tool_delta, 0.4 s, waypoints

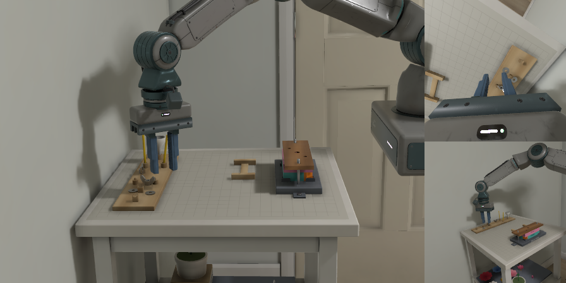R -109 358 1141, 0 100 0, -89 0 -46, 29. Base. Camera 1242, -1 26 96, 100 4 0

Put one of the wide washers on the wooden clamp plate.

R495530518499500494500 B500500500
